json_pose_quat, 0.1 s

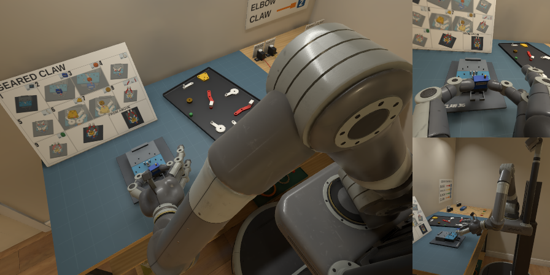R 421 406 885, 92 -14 -38, -12 -99 7, 24, tips 0 -26 158, 30 94 176, 0 22 161, -30 98 175. Base. Camera 53 415 1474, 53 -27 -80, -50 -87 -4
{"arm": {"position": [0.421, 0.406, 0.885], "rotation": [0.063, 0.829, -0.029, 0.554], "gripper": 0.024, "thumb": [0.000, -0.026, 0.158], "index": [0.030, 0.094, 0.176], "middle": [0.000, 0.022, 0.161], "ring": [-0.030, 0.098, 0.175]}, "base": [0.000, 0.000, 0.000]}

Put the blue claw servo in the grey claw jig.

{"arm": {"position": [0.421, 0.406, 0.874], "rotation": [0.068, 0.828, -0.020, 0.556], "gripper": 0.010, "thumb": [0.000, -0.017, 0.154], "middle": [0.000, 0.008, 0.154], "ring": [-0.030, 0.099, 0.175]}}
